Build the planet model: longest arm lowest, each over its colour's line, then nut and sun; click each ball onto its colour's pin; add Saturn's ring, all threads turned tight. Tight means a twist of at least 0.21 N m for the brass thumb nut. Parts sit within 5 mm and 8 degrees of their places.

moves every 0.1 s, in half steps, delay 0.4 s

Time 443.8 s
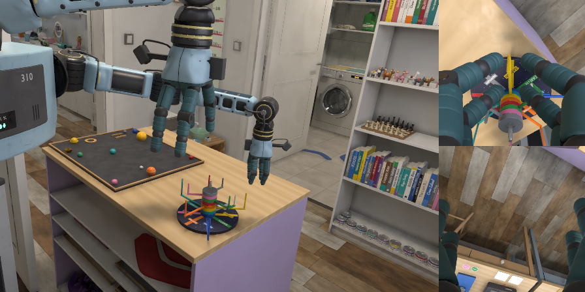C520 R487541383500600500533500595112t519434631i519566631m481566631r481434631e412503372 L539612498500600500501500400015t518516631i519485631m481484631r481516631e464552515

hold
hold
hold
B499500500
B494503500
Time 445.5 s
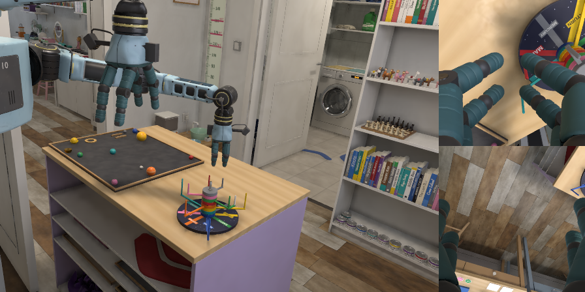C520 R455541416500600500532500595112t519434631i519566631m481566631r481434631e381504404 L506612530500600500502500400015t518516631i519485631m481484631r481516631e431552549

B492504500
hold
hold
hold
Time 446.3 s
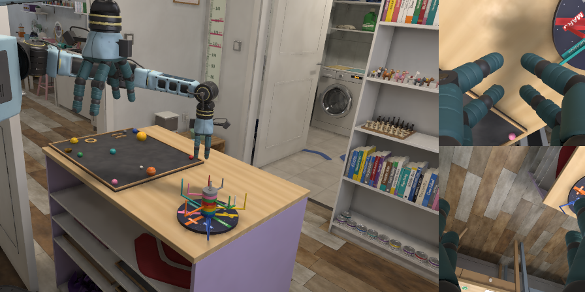C520 R444541426499600500532500595112t519434631i519566631m481566631r481434631e369504415 L495613541500600500502500400015t518516631i519485631m481484631r481516631e420552560

hold
hold
hold
hold
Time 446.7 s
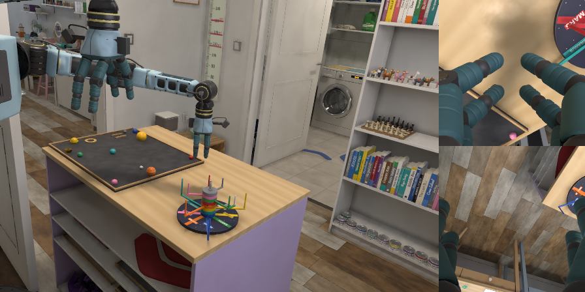C520 R444541427500600500532500595112t519434631i519566631m481566631r481434631e369503415 L494612542500600500502500400015t518516631i519485631m481484631r481516631e420552560

L459504530500474500500t500503500i500497500m500497500r500502500
L423510562500448500500
L392512585500432500500m500498500r500502500
L381512588500428500500
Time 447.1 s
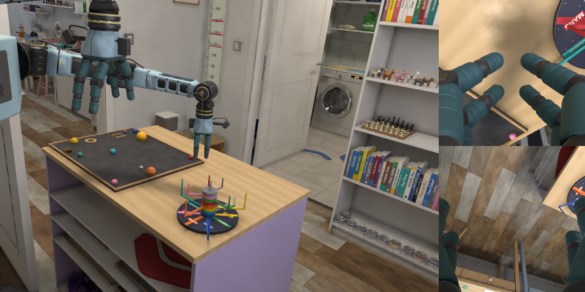C520 R444541427500600500532500595112t519434631i519566631m481566631r481434631e369503415 L495612541500600500502500400015t518516631i519485631m481484631r481516631e420552560

L376512583499426501500
L376514578499426501500
L375516574499428501500
L372516571500430503500
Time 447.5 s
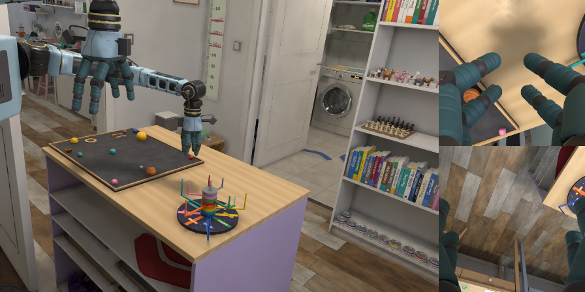C520 R444541427500600500532500595112t519434631i519566631m481566631r481434631e369503415 L479615554501600500537500407020t518519631i519482631m481482631r481518631e408553584

L369516568500432503500
L366516565500434503500
L365516561499436501500
L365516558499436501500e391444528
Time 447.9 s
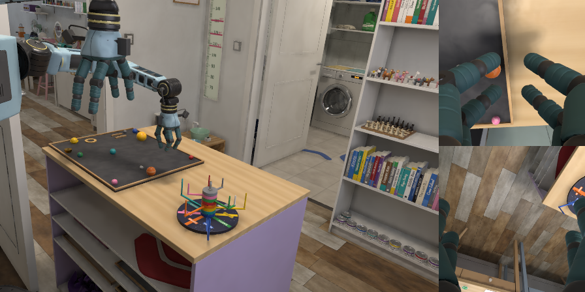C520 R444541426500600500532500595112t519434631i519566631m481566631r481434631e369504415 L457618568502600500574499432021t518519631i519482631m481482631r481518631e389548602

L365516555497438503500e391446517
L363516551497438503500e390446507
L362516550500440503500e391444497
L361516548500440503500e392444487
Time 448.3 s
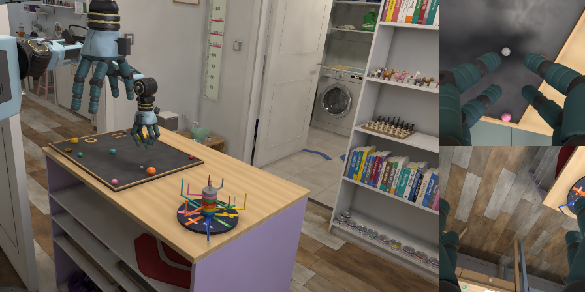C520 R443541427500600500532500595112t519434631i519566631m481566631r481434631e370504415 L431621581502600500596499472021t518519631i519482631m481482631r481518631e369537611

L360516545500442503500
L360516543499444501500
L360516540499446501500e409450461
L360516537499446501500e423448456
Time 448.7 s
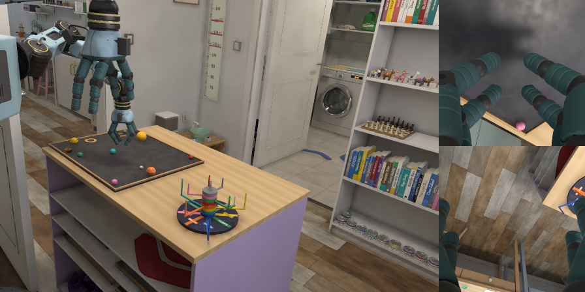C520 R443541427500600500532500595112t519434631i519566631m481566631r481434631e370504415 L410624589501600500600499504021t518519631i519482631m481482631r481518631e349527611

L360518534500446503500e460432455
L360518534501448501500e504418459
L360516534501450501500e539420468
L366514531501452501500e558438481
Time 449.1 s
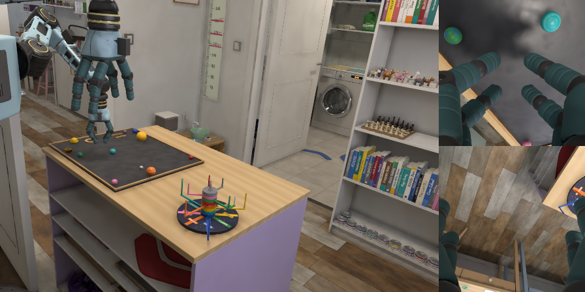C520 R443541427500600500532500595112t519434631i519566631m481566631r481434631e370504415 L381628598501600499591499542021t518519631i519482631m481482631r481518631e331517604

L403508522501466501500e548464491
Le528486497
hold
hold
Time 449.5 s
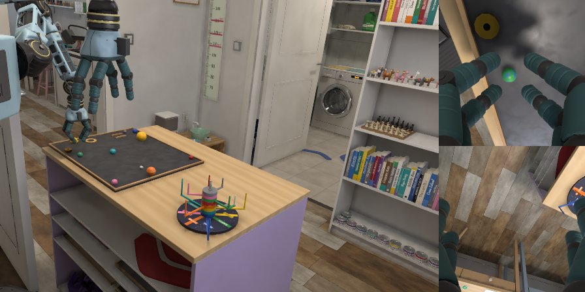C520 R444541426500600500532500595112t519434631i519566631m481566631r481434631e370504415 L357631604501600500573499568021t518519631i519482631m481482631r481518631e335504598

L499500499500500500500
hold
hold
hold
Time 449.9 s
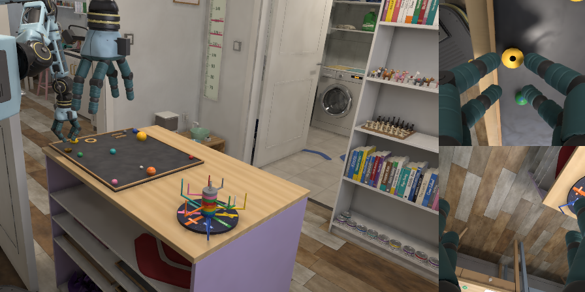C520 R443541426500600500532500595112t519434631i519566631m481566631r481434631e370504415 L354632605500600500570500571021t518519631i519482631m481482631r481518631e338502597

hold
L500498500
L501500499
L501500499
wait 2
L497528500e504528521
L497556500e490558535
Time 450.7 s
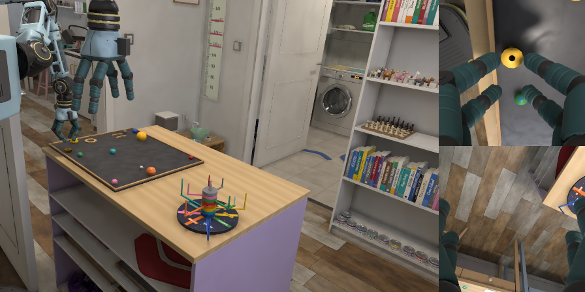C520 R443541426500600500532500595112t519434631i519566631m481566631r481434631e370504415 L354632605500600500570500571021t518519631i519482631m481482631r481518631e338502597

L497568500e488570538
L497556500t500496500i500503500m500503500r500497500e489558528
L497534500t500497499i500505498m500505498r500495498e495536517
L497514497t500496500i500504500m500505500r500495500e497518509
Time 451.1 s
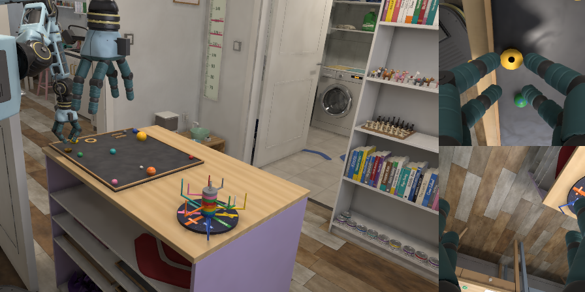C520 R443541426500600500532500595112t519434631i519566631m481566631r481434631e370504415 L354638605500600500570500571021t518519631i519482631m481482631r481518631e338507601

L497504497t500496500i500504500m500504500r500496500e497508503
L497502497t500497501m500503501r500497501e500504503
Lt500496500i500504500m500504500r500496500e501504501
Lt500496500i500504500m500505500r500496500
